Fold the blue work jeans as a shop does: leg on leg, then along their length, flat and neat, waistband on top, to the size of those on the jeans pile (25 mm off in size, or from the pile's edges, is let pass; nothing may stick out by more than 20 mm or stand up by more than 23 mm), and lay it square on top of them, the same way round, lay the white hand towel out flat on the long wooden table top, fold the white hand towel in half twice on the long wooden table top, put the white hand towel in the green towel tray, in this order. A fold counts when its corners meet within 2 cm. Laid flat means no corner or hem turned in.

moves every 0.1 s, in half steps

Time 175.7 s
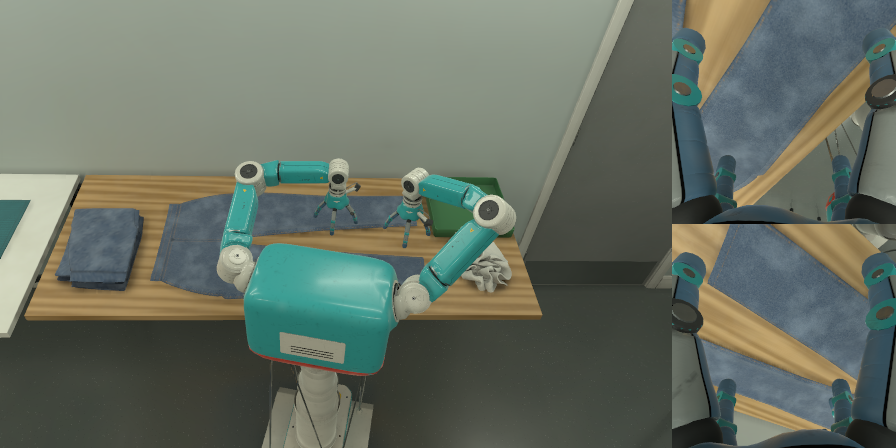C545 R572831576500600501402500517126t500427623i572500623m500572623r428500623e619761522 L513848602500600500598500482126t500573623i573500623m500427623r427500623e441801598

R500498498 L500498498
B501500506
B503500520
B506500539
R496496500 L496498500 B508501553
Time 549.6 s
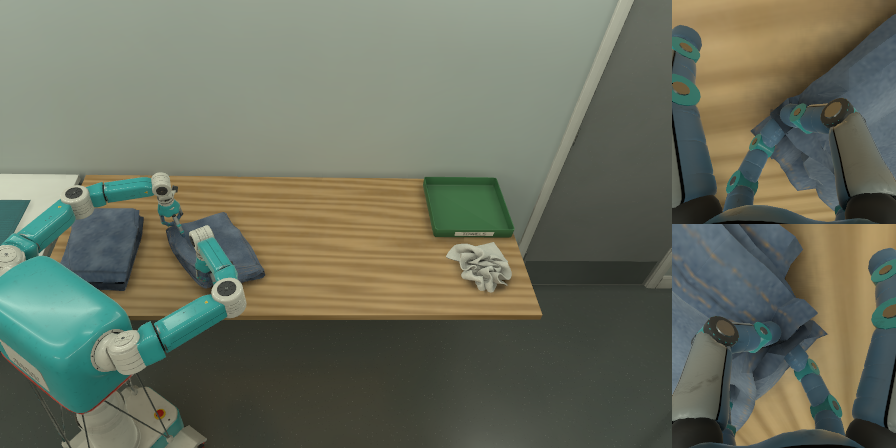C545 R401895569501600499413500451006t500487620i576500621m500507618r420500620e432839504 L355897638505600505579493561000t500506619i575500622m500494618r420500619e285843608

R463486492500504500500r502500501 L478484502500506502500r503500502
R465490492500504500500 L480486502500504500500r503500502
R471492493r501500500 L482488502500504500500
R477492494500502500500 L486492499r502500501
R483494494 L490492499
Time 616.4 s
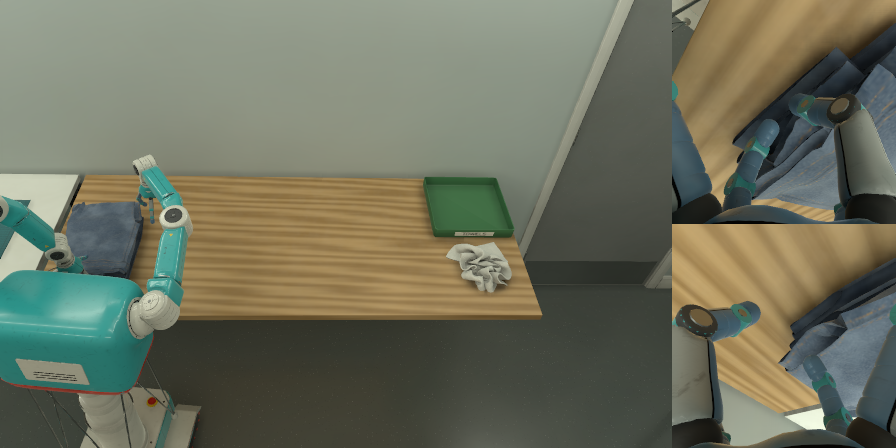C545 R338872640491598515402493484050t500468623i596500609m500532623r404500608e381828571 L290887555499599515400499504016t500515623i596500608m500485623r407500612e271768525

L510486501500504500500
L516478500500504502500
L522472502502506502500
L526468501502508500500
L524470501500508500500
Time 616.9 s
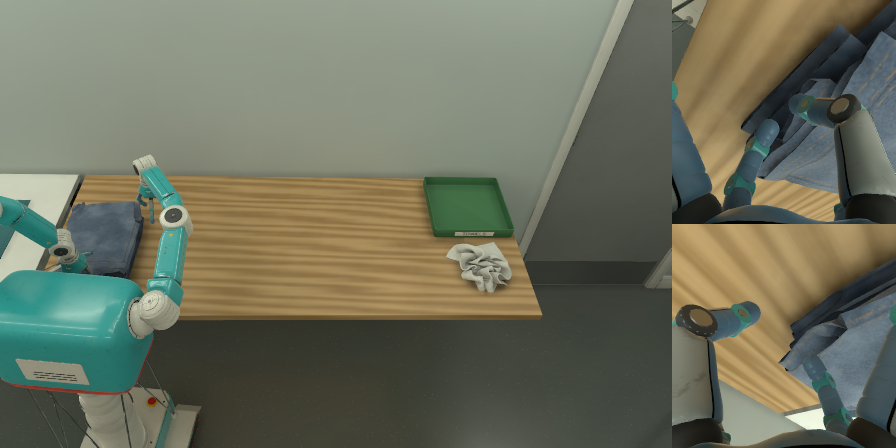C545 R338872640491598515402493484050t500468623i596500609m500532623r404500608e381828571 L294882556499599516400498508016t500515623i596500608m500485623r407500612e268766523

L520474502500506502500
L516480502500504502500
L512486501500504500500
L506492499
hold
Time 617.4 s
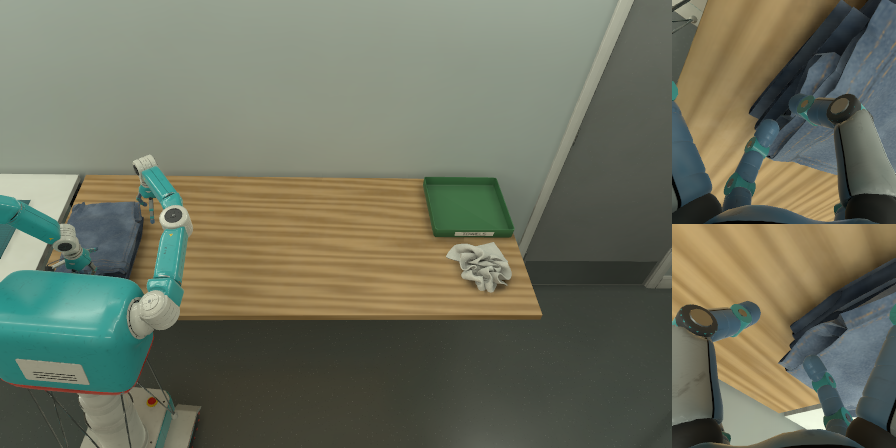C545 R338872640491598515402493484050t500468623i596500609m500532623r404500608e381828571 L299877556499599516401497513016t500514623i596500608m500485623r407500612e265765522

L500496498
hold
hold
B500500496
B498500484
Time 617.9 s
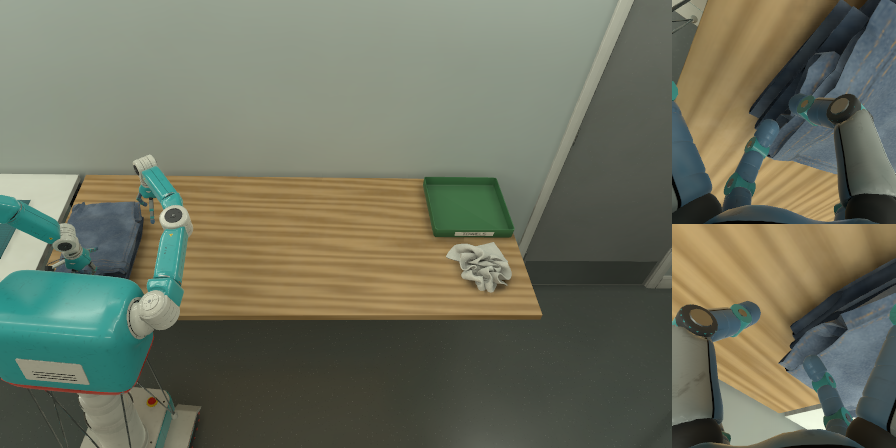C545 R339872640491598515402493484050t500468623i596500609m500532623r404500608e381828571 L299877556500599516401497514016t500514623i596500608m500485623r407500612e265765522

B496500467
R504494496 L502496496 B495499452
R504496498 B494498441
L502500502 B493496434
B493495432
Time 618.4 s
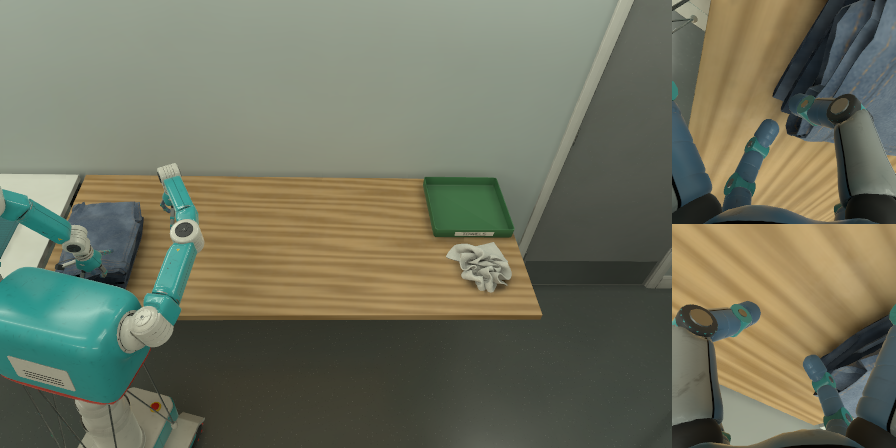C545 R362872631493598516400493501050t500468623i596500609m500532623r404500608e393829556 L309877555502599516405497530016t500514623i596500608m500485623r407500612e270765527

R500496496 B494493435
B495490442
B496489453
R498498500 B498487469
R496496500
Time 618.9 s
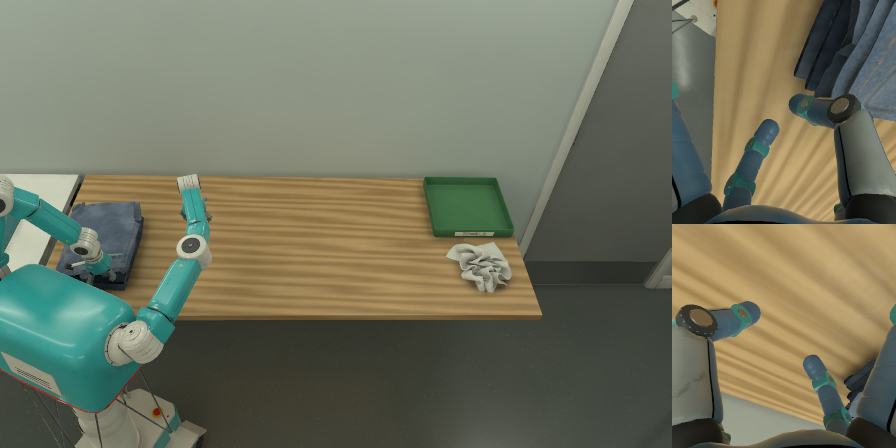C545 R384872618496598517402493518050t500468623i596500609m500532623r404500608e401829539 L318877553505599515411497546016t500514623i596500608m500485623r407500612e275765531

hold
R496496498 L498496498
R496496498
hold
hold
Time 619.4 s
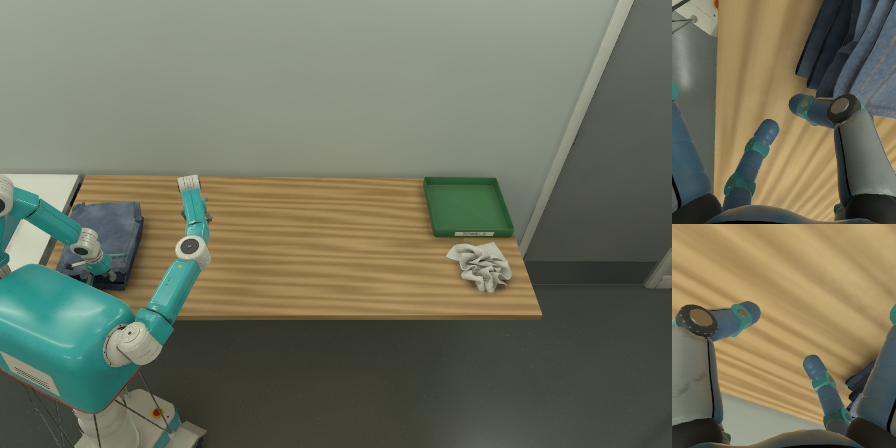C545 R384872618496598517402493518050t500468623i596500609m500532623r404500608e401828538 L318877552505599515412497547016t500514623i596500608m500485623r407500612e275765532

hold
B500500496
B500500483
B502500466
R502496498 B503499455
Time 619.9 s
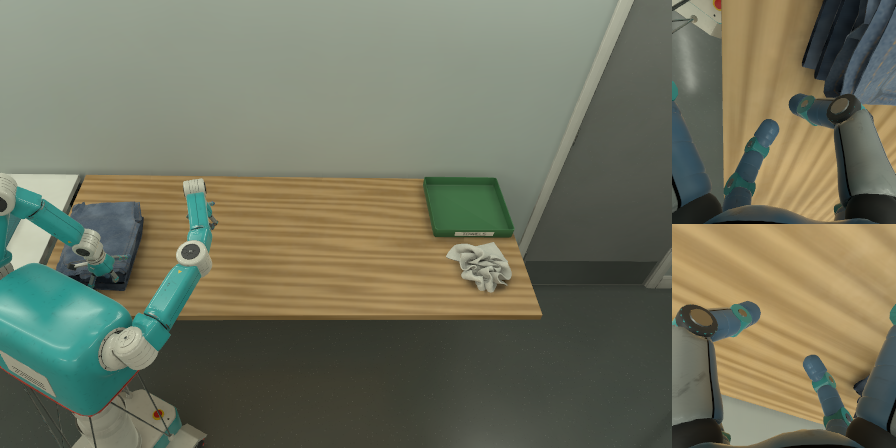C545 R392872612498598517403493525050t500468623i596500609m500532623r404500608e403828533 L322877551506599515415497553016t500514623i596500608m500485623r407500612e277765533

R504500500 B502498451
B501497457
R498496498 B501495472
hold
R496498502
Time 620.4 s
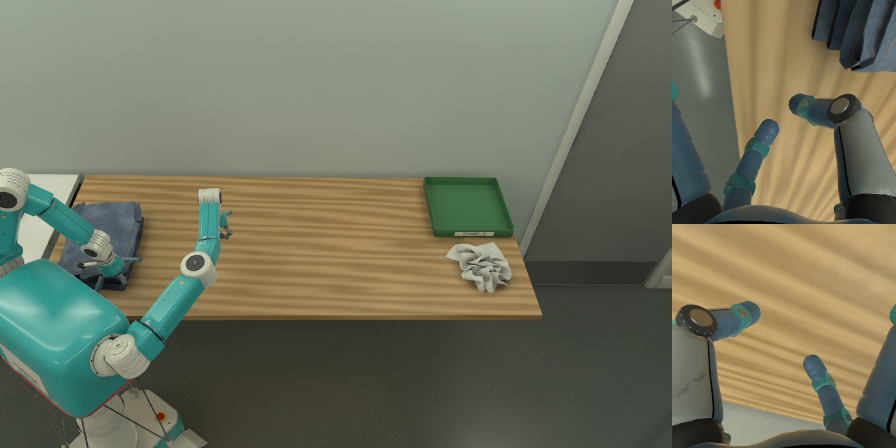C545 R405872603499598517407493535050t500468623i596500609m500532623r404500608e408828521 L329877550507599514421497561016t500514623i596500608m500485623r407500612e283765537

hold
R498496498
hold
hold
hold
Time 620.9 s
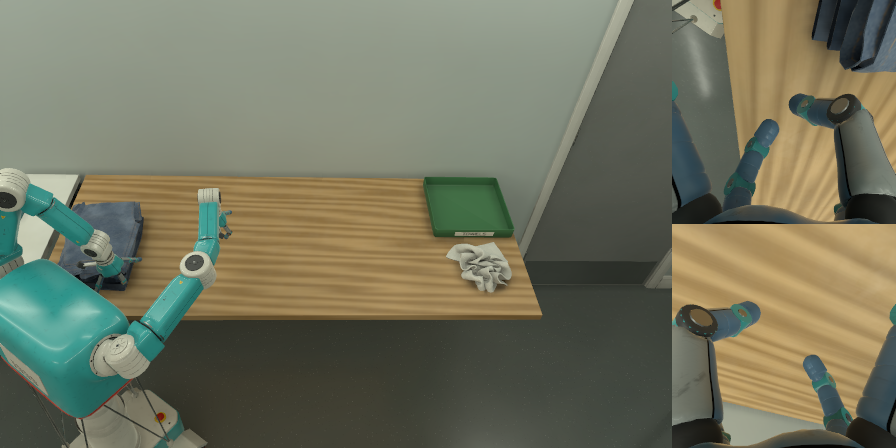C545 R405872603499598517407493535050t500468623i596500609m500532623r404500608e408828522 L329877550508599514421497561016t500514623i596500608m500485623r407500612e283765537

L497494508 B500500500
L494492521498498502500
L490488537498496502500
L487484554496494504500
L485480568496494504500
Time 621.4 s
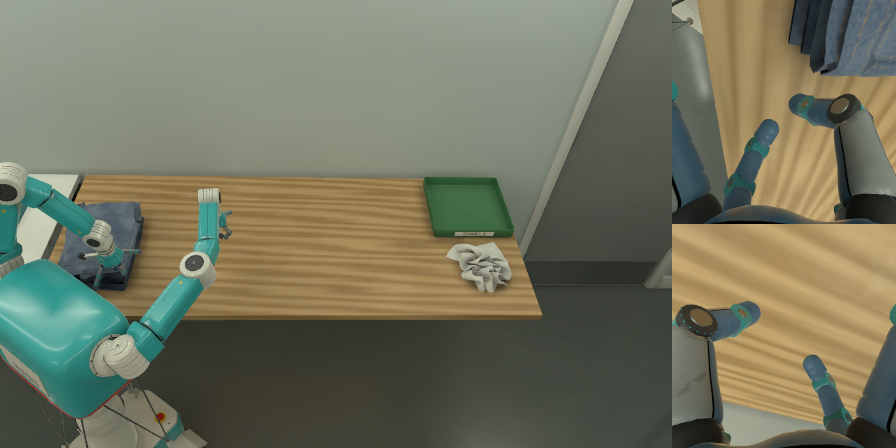C545 R405872603499598517407493535050t500468623i596500609m500532623r404500608e407828521 L327874559505599512419497559016t500514623i596500608m500485623r407500612e280765544

L482480576497492506500e464510580
L480484582497492506500e456522599
L481490584494492505500e452532603
L481492584496492502500e448538598
L479494585498490502500e445544592
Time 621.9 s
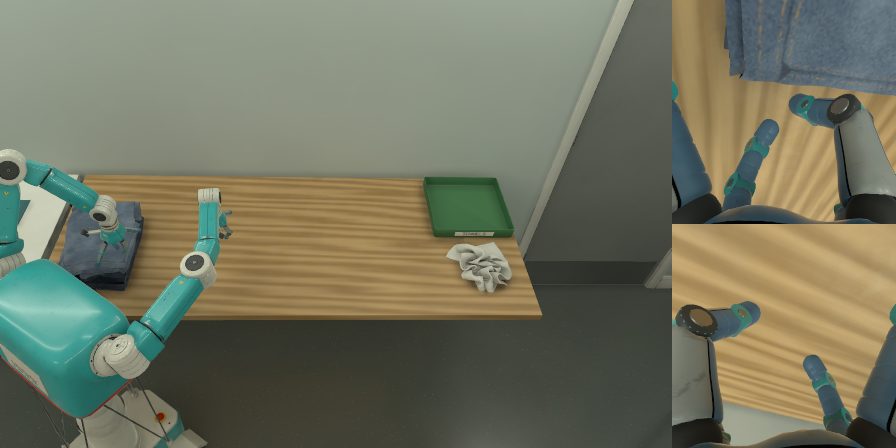C545 R405872603499598517407493535050t500468623i596500609m500532623r404500608e408828522 L322872582500600508415496553016t500514623i596500608m500485623r407500612e268771569

L477498585498490500500e445552586
L479500585496490498500e446556576
L479498585496490498500e456548557
L476498583498490500500e461548548
L478498583498490500500e465550546
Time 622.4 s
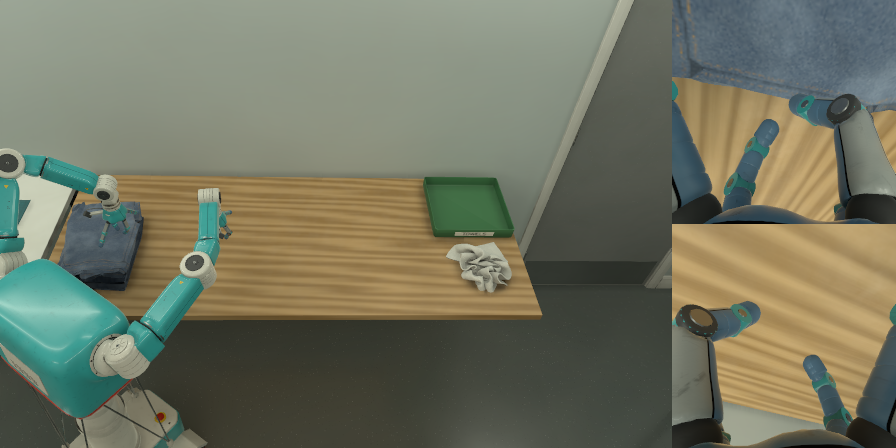C545 R405872603499598517407493535050t500468623i596500609m500532623r404500608e408828522 L317872605500600504411498545016t500514623i596500608m500485623r407500612e254785588

L479500585496490500500e472548541
L479500585496490498500e481540532
L480500582498490498500e485542530
L482500582498492500500e495540527
L483502584498492500500
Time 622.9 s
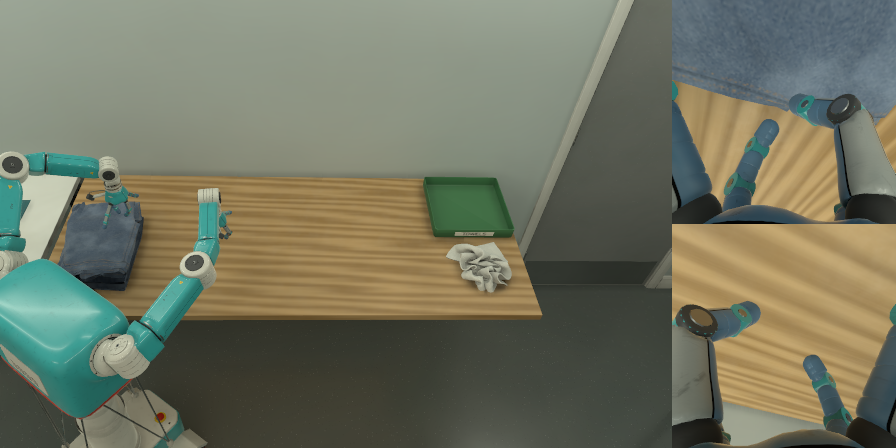C545 R405872603499598517407493535050t500468623i596500609m500532623r404500608e408829522 L312873629500600500407500537016t500514623i596500608m500485623r407500612e250797597

L486502582498490498500
L486504582500490500500
L486508582502490500500
L486512582502490500500
L488514580500490500500
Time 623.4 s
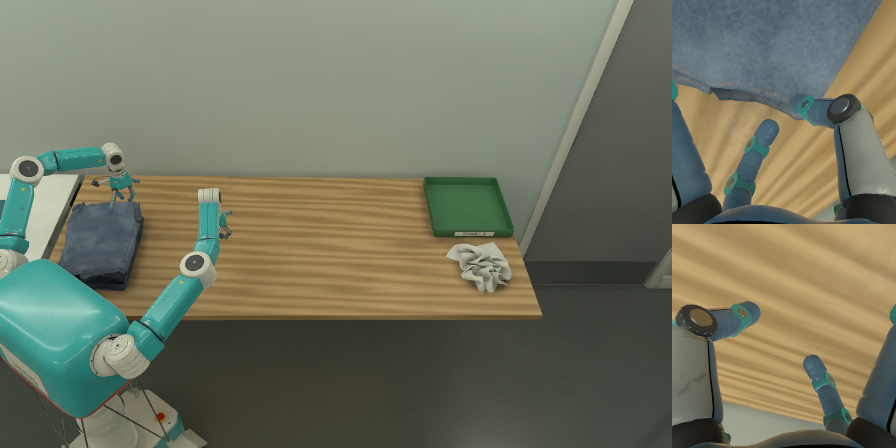C545 R405872603499598517407493535050t500468623i596500609m500532623r404500608e408828522 L308876651500600500404500528016t500514623i596500608m500485623r407500612e256806602

L490514573500492500500
L493512563502492500500
L493508551502494500500
L496504535502496500500
L496502521
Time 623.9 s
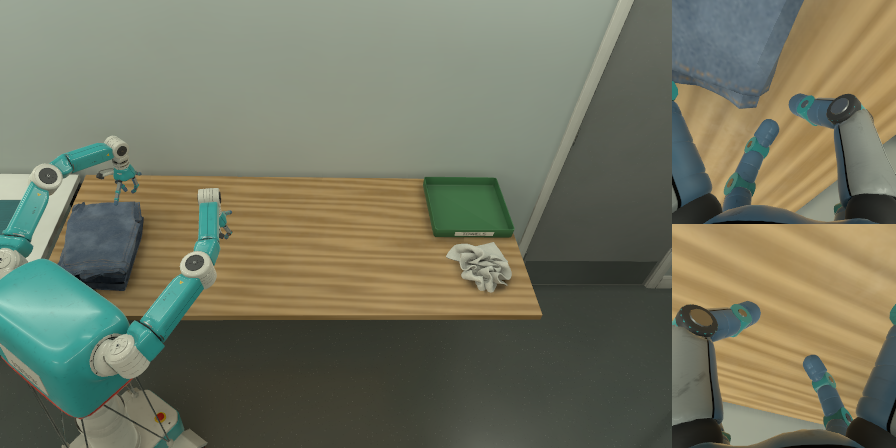C545 R405872603499598517407493535050t500468623i596500609m500532623r404500608e408828522 L307879666500600500403500523016t500514623i596500608m500485623r407500612e265817606

L497500510500498500500
hold
hold
hold
hold
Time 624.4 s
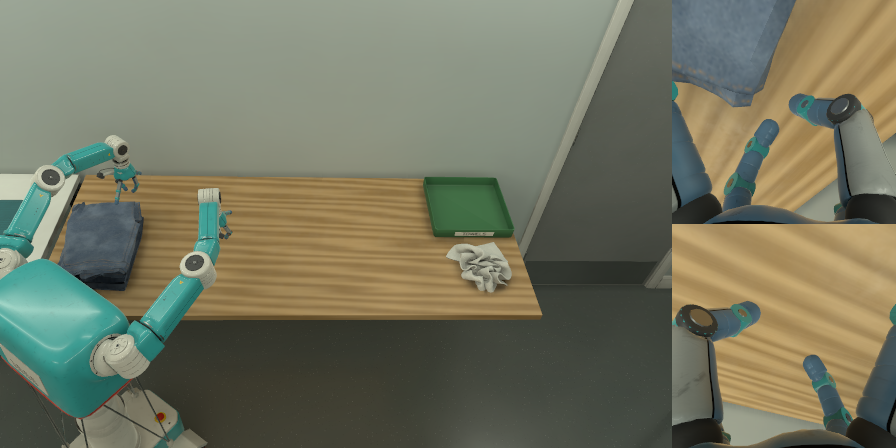C545 R405872603499598517407493535050t500468623i596500609m500532623r404500608e408828522 L307879667500600500403500523016t500514623i596500608m500485623r407500612e267818607

hold
hold
L498496498
hold
hold
